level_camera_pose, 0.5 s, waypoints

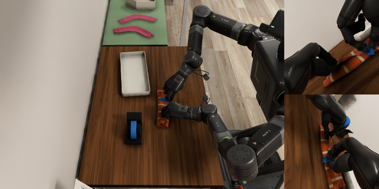R 132 1042 931, -28 96 -1, -58 -18 -79, 2, tips 15 39 124, 24 55 125, 6 56 125, -10 41 66, -22 39 59. L 96 1042 826, -59 79 18, 75 61 -23, 0, tips 18 -39 125, 25 -50 126, 8 -48 126, -10 -43 56, -22 -42 51. Base. Camera 1078, -1 74 68, 100 1 0
R533760483472596499442482421002t500500500i500500500m500500500r500500500l500500500 L524761457441579518575561477000t500500500i500500500m500500500r500500500l500500500 B500500500

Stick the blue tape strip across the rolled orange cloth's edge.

R532762483472596499442482421002 Lt500474489i495512495m497512493
